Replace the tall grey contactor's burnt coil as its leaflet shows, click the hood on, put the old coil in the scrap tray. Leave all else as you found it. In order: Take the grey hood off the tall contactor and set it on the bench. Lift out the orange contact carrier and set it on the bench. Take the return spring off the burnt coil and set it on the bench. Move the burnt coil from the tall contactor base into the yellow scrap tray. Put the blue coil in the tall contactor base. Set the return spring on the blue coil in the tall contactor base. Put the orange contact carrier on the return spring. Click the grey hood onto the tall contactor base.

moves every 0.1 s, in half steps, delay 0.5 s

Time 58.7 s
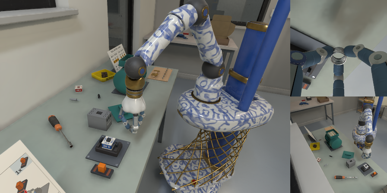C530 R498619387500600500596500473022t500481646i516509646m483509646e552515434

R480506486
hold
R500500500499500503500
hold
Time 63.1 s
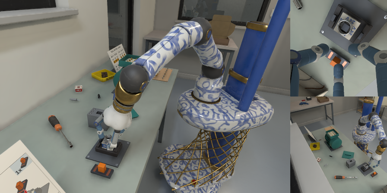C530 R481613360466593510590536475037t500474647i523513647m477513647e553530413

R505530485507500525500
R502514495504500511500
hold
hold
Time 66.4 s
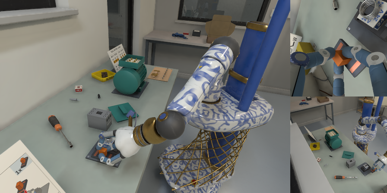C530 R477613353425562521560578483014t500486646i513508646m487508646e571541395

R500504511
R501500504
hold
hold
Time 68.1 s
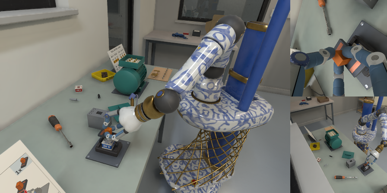C530 R478612373427565521562576481014t500486646i513508646m487508646e575526404

Rt500499500i501501500m499501500
Rt500499500i501501500m499501500
Rt500498499i501501499m498501499
Rt500498500i502501500m498501500
Rt500497500i503502500m497502500
R500496500
R500480500t500492500i507504500m493504500
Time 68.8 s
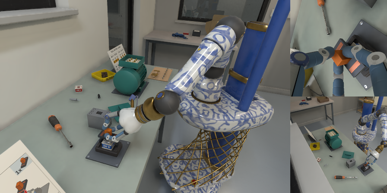C530 R478613373426565521562576482018t500484646i515508646m485508647e574526404

R499464503t500487500i511507500m489507500
R497454508t500483500i515509500m486509500
R494450517500498500500t500482500i516510500m484510500
R480460548501498497500t500482500i517510500m484510500
R466478581t500485500i514508500m486508500
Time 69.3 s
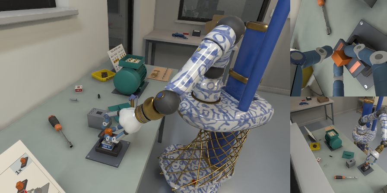C530 R478612373427565521562576482025t500480646i518510646m482510646e574526404

R458492597499498498500
R458502599499498498500
R460516597500498496500e483490523
R463528589t500499500
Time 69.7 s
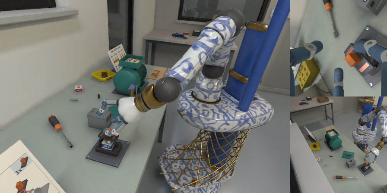C530 R477603376427565520562576482062t500460646i534520646m466520647e575521409

R474536561
R488538530499500498500
R496524512
hold
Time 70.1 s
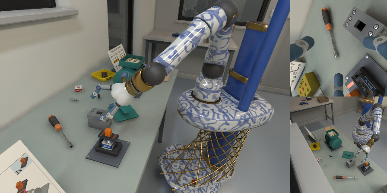C530 R468602397428567519564575483087t500448646i545526646m455526647e572515418

hold
hold
hold
hold
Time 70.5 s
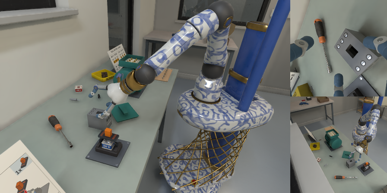C530 R463609408429568519566573483088t500448646i545526646m455526647e568516418

R497514503
R494528507500502500500
R489538506
R487542505
R485544506
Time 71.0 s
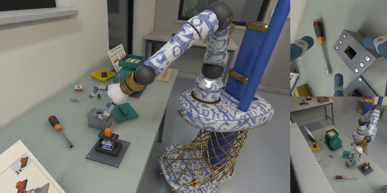C530 R463610408429568519566573483088t500448646i545526646m455526647e568517418

R485544506
R488536502
R492526501t500503500i497498500m502498500
R494514502t500505500i495497500m504497500
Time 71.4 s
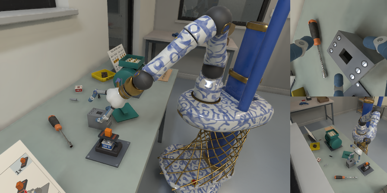C530 R462616409429568519566573482088t500448646i545526646m455526647e566520414

R496506501t500505500
Rt500505500i496497500m505498500
Rt500505500i496498500m505498500
Rt500505500i496498500m504498500
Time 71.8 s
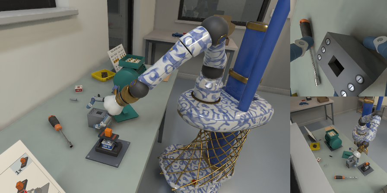C530 R459624410429568519565573482088t500448646i545526646m455526647e563527408

Rt500500501i496498500m504497500
Rt500499500i496498500m504497500
Ri496498500m504498500
Ri496498500m504498500
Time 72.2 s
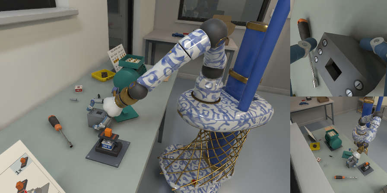C530 R458626410429568519565574482075t500454646i539522646m461523647e563529407

Ri496498500m504498500
Rt500506499i494496499m506497499
Rt500517497i481489494m519489494
Rt500527493i469482486m531482486
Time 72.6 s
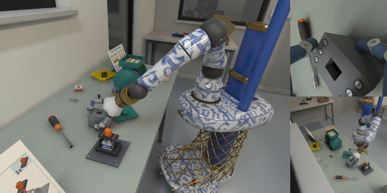C530 R458626410429568519565574482068t500454647i535520646m465520647e563529407

Rt500528491i466481483m534481483
Ri467482484
hold
R502496499t500526492
R502478499
R501456497
R507426489
R512406476
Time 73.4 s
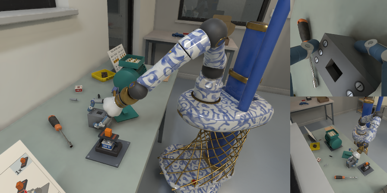C530 R458626411429568519566573482061t500458646i532518646m467518646e562529407

R521408454
R527422434500502500500
R535442418
R541458410i467482484m534482484
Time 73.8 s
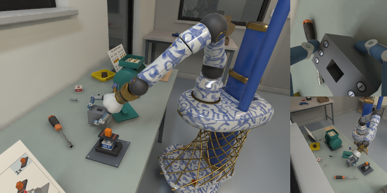C530 R459617409429568519566573482061t500459646i532519646m468518646e563522413

R541474405
R537488407
R530500427
R521506454
